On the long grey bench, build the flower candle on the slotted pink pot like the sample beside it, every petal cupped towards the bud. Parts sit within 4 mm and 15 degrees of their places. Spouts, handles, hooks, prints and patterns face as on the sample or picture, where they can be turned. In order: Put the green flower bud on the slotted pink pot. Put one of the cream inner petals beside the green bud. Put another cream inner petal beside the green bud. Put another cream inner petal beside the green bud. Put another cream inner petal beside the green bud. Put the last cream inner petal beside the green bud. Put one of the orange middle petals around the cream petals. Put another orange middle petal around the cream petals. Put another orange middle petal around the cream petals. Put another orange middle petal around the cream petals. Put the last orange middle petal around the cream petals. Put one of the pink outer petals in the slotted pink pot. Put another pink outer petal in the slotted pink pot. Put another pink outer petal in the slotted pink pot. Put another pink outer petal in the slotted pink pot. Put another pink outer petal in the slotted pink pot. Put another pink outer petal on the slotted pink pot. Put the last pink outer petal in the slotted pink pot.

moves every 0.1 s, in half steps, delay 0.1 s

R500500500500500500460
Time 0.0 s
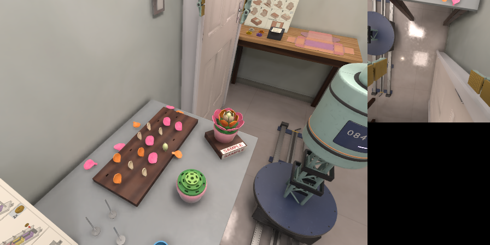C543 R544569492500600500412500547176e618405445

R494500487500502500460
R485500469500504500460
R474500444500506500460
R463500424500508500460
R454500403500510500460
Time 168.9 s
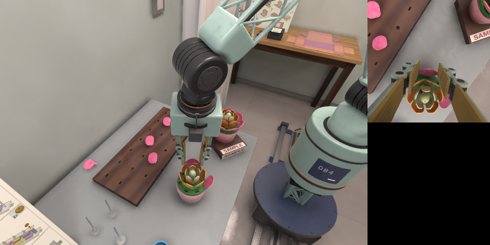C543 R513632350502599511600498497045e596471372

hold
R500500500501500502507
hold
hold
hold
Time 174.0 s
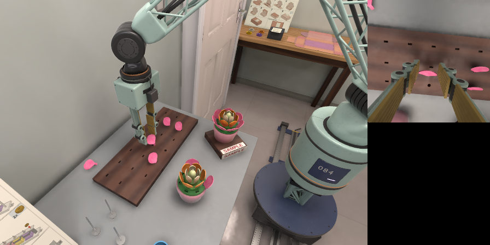C543 R473637379504600497550500586045e568490393

R567466411496512493500
R572464405496512493500
R570466406496510493500
R563470417495510494500
R552476431494510492500
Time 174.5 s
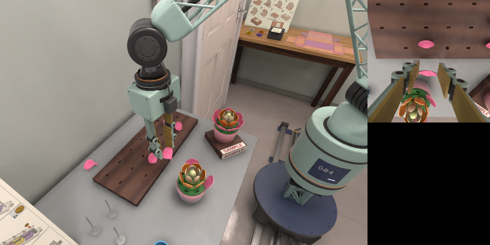C543 R491628356507600495559500581045e580480383

R537484451495508491500
R523496468496506493500
R513508484496504495500
R506518492
R500514497497502497500
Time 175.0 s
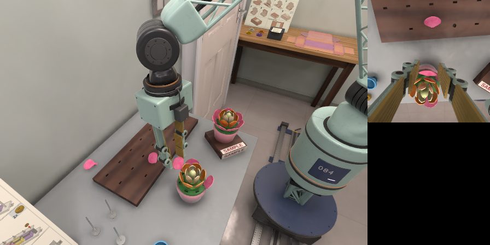C543 R499627347510599492564500577045e585477378

R500506500
hold
hold
R502506499501500502500
R503512497501500504500
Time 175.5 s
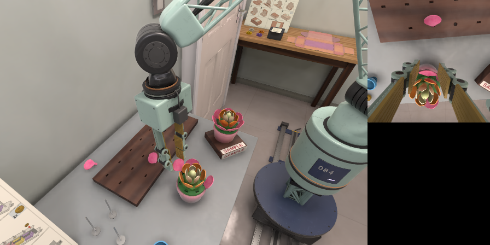C543 R499628346511599491564499577045e584478378

R503514497
R503512497503500503500
R503508497505500506500
R505504496508500509500
R505502496509500511500
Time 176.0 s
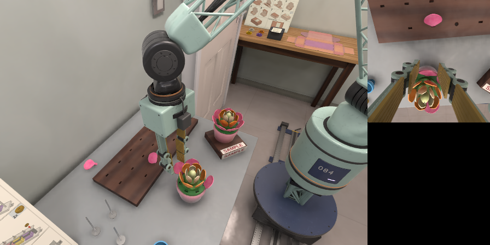C543 R500631346506600495564500576045e586477376

R503502495509500511500
hold
hold
hold
hold
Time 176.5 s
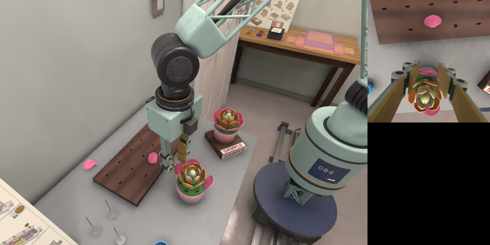C543 R500632345501600499564500576045e589475374

hold
R500500500500500500504
hold
hold
hold
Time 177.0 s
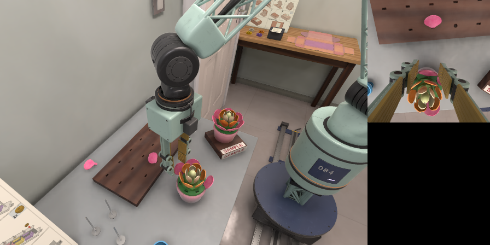C543 R500632345501600499564500576049e589475374

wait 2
R498488504
R494474505
R489472506501498502500
R478482505500494503503
R452498508499486511500
R425510513498478517500
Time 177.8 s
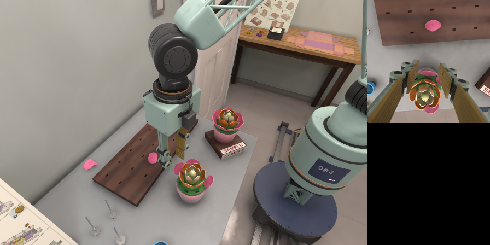C543 R498627346500600499563501578049e590474376

R402520516501470523500
R384526520500466528500
R379528523501464533500
R379528523504464533500
R376528519507464536500
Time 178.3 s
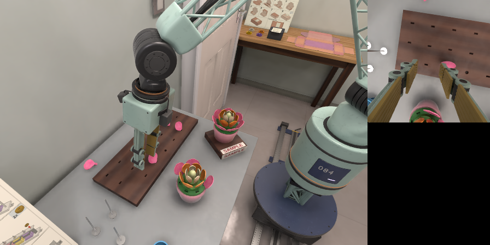C543 R469633351480598496536511593052e578483378

R377528521507464536500
R377528521509466536500
R377528521512466537500
R382528520512468537500
R390526521512472534500
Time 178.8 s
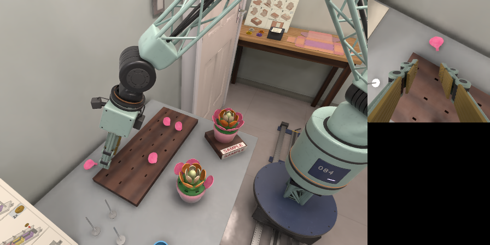C543 R437640356457590493501509600052e565495381

R412522516511478529500
R435518512509484524500
R462514508506492516500
R483518504502496509500
R496512501
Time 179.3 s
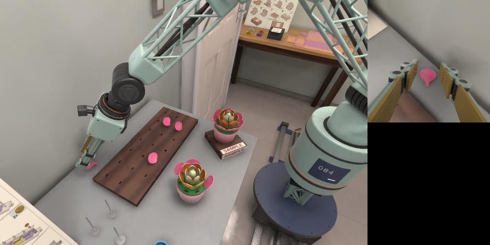C543 R420645359444582491485500599052e559502382

hold
hold
hold
R500506500
R500512500
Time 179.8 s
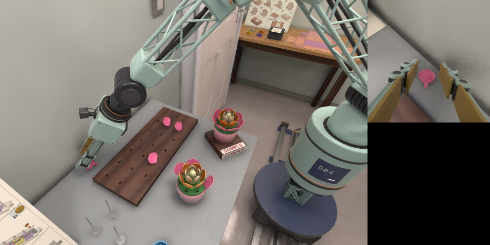C543 R419646359442581491484500599052e558503382

R500522500
R500524500
R500522500
R500514500
R500506500
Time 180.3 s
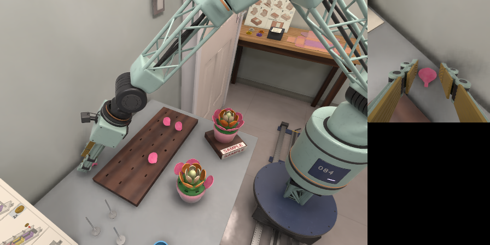C543 R419651359442581491484500599052e556505382

hold
hold
R500500500500502500492
hold
R502500499500500500500
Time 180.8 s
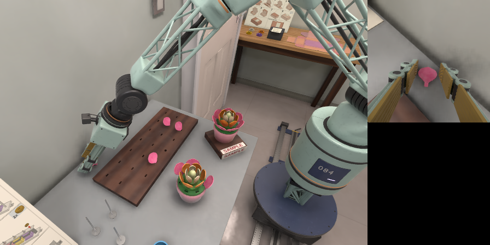C543 R419652359442581491485500599052e556505382

R500500500
hold
hold
hold
R500486500
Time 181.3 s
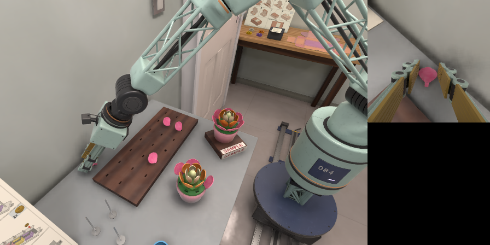C543 R419652359442581491485500599045e556505382

R500472500
R502460499500498500500
R505462496502496499500
R515470490505486493500
R526480481508478491500
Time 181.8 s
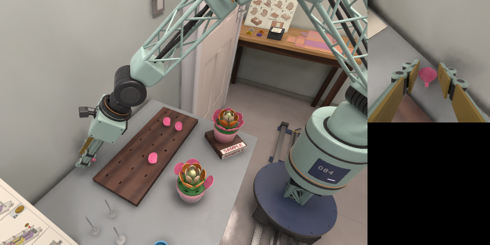C543 R421643358443582490481498598045e560501382

R532494476508470488500
R539496468508464488500
R541496468507460486500
R548496463507454486500
R551498461506448485500
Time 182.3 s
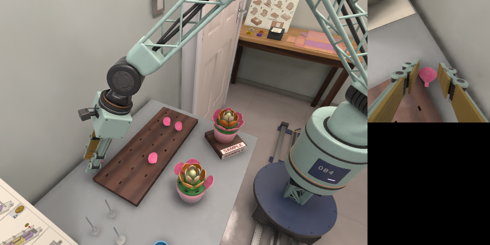C543 R430642351455588482454494588045e562498383

R557498456503442485500
R560500456501438486500
R561500455498436488500
R563502453495436488500
R563504453492436491500
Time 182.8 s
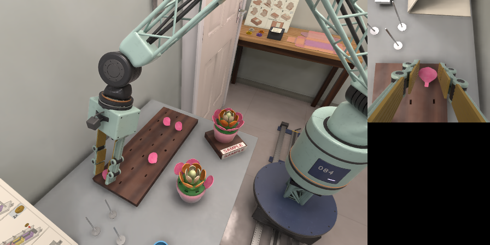C543 R445642340477592468415498552045e561498383

R563504453489436493500
R563506453485436494500
R561506455481438495500
R558506457479442497500
R553504461479448499500
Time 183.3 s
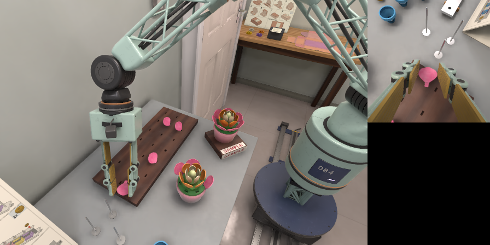C543 R461642328503588453400502499045e558503383

R543506470482458500500
R530508480484470500500
R518508490489482499500
R507514502
R499516508
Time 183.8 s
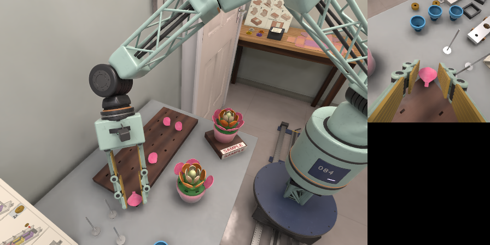C543 R470644322516582446404499470045e553509383

hold
hold
hold
hold
R500506500
R500510500
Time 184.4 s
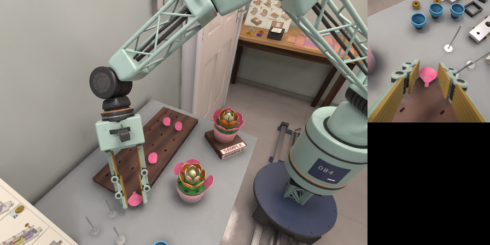C543 R470645323517582445404500471045e552510384

R502510499
R502506499
hold
R500504500
hold
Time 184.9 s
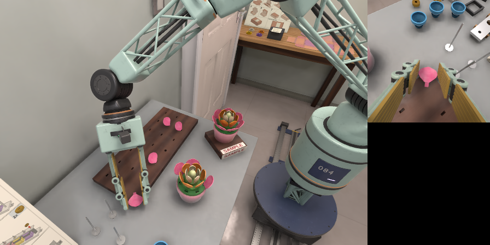C543 R470647323517582445404500471045e552511384

hold
hold
R501494492
R506486479497500500500
R512488459493500498500
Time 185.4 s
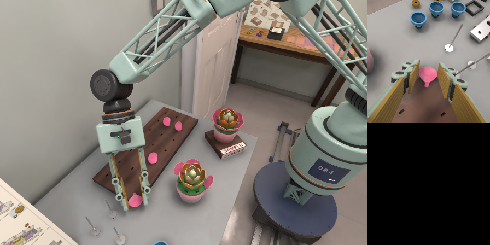C543 R470646321517582445404500471045e552510383

R517498445489500496500
R515512452489498496500
R508518472490498498500
R502524496
R496526508
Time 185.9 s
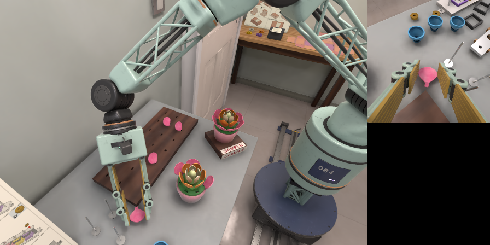C543 R473648312519577440405500470045e551512380

R496516508
hold
hold
hold
R500500503
R501502504
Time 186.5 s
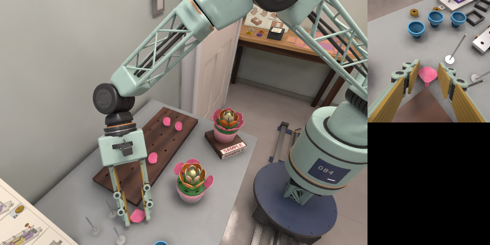C543 R473651313519577439405500470045e549515381

R499502506
hold
R498496504
R498492504
R498488507
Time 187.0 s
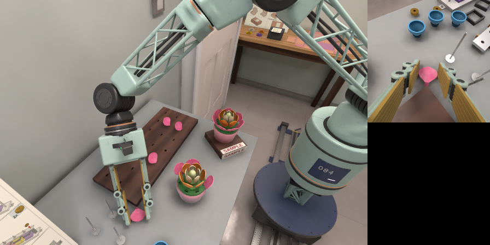C543 R473651314519577439405500470045e549515381

R498490507
R496490508
R496490508
R496490511
R497492513
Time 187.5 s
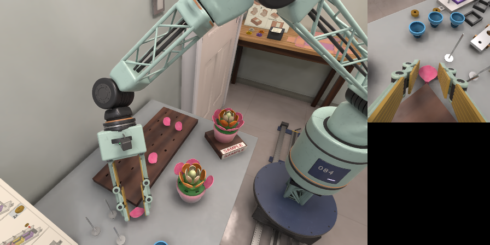C543 R472648316519577439405500470045e550513383

R496496514
R497496513
R496500508
hold
R500502500
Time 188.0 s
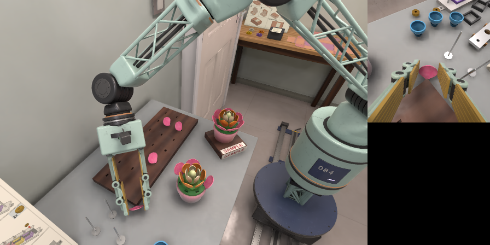C543 R471647319519577439405500470045e550513384

hold
R502500499
R502494493
R503488487503500500500
R504488486513500503500
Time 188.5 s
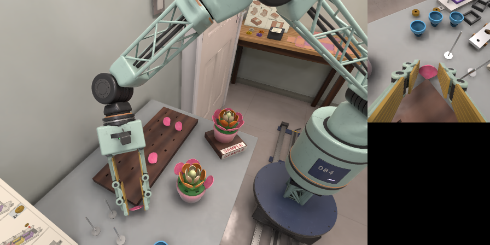C543 R471647318519577439405500470045e550513384

R506494485524500507500
R506500482536500512500
R508504481546500514500
R506506479548500515500
R503506482547500516500
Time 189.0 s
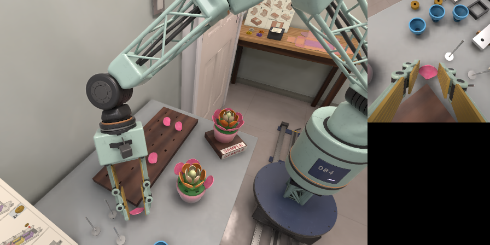C543 R473646314514589457405500470045e557506374

R501508486540500514500
R501508492530500511500
R498512501519500508500
R498512507
R497510505
